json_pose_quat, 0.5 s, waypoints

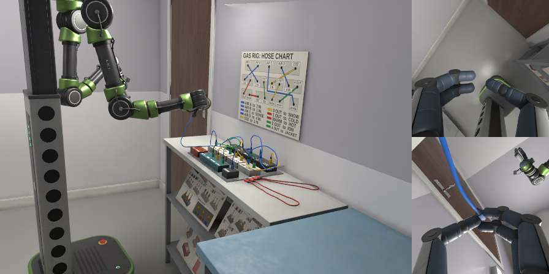R 583 -138 1121, 18 98 3, -89 15 43, 0, tips 0 -8 129, 12 12 132, -12 2 128. L 359 341 1058, 11 33 -94, 48 -84 -24, 16, tips 0 17 130, 12 -16 131, -12 -16 130. Base. Camera -299 -1572 1334, 54 80 -24, 83 -55 3
{"right": {"position": [0.583, -0.138, 1.121], "rotation": [0.433, -0.318, 0.621, 0.571], "gripper": 0.000, "thumb": [0.000, -0.008, 0.129], "index": [0.012, 0.012, 0.132], "middle": [-0.012, 0.002, 0.128]}, "left": {"position": [0.359, 0.341, 1.058], "rotation": [0.149, -0.955, -0.239, -0.093], "gripper": 0.016, "thumb": [0.000, 0.017, 0.130], "index": [0.012, -0.016, 0.131], "middle": [-0.012, -0.016, 0.130]}, "base": [0.000, 0.000, 0.000]}

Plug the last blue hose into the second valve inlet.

{"right": {"position": [0.592, -0.204, 1.206], "rotation": [0.521, -0.258, 0.526, 0.621], "thumb": [0.000, 0.001, 0.124], "index": [0.012, 0.002, 0.128], "middle": [-0.012, 0.000, 0.127]}, "left": {"thumb": [0.000, 0.018, 0.130], "middle": [-0.012, -0.015, 0.131]}, "base": [0.000, 0.000, 0.001]}
